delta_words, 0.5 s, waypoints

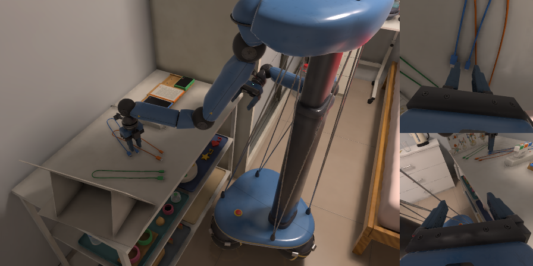R 194 943 1276, -63 41 -66, -72 0 69, 92. L -309 1017 1050, 0 100 0, 75 0 66, 30. Base. Camera 1054, -1 67 75, 100 1 0

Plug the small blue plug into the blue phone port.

R right 0 L right 12 down 17 near 10 cw 4 close 8 B500500500
